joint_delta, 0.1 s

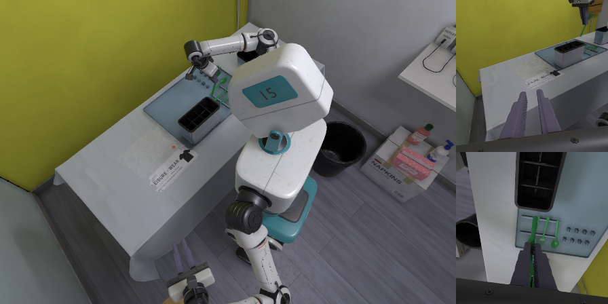R joints 104 39 -94 87 -91 115 -32, 486 -310 1011, -9 -38 -92, 97 -23 0, 7. L joints -45 23 96 130 -52 97 -45, 205 399 1047, 73 -53 -44, -59 -81 0, 20. Torso joints 333. Base. Camera -19 447 1990, 24 -40 -88, -88 -48 -1

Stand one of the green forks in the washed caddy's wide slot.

R539378399425523502523498 L501499498500499500498500 T501
